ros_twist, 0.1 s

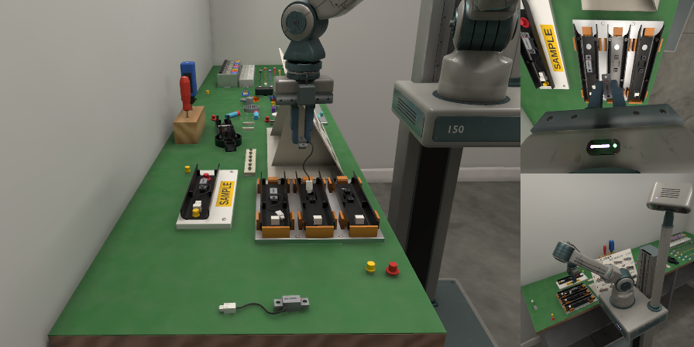R 235 -403 162, -1 -1 -100, -13 99 0, 15. Base. Camera 1066 -452 446, -91 -4 -40, -4 100 -1

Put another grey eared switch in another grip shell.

twist: {linear: {x: 0.039, y: 0.053, z: -0.069}, angular: {x: -0.02, y: 0.01, z: -0.31}}
gripper: {position: 0.000}
cmd_vel: {linear: {x: 0.000, y: 0.000}, angular: {z: 0.00}}
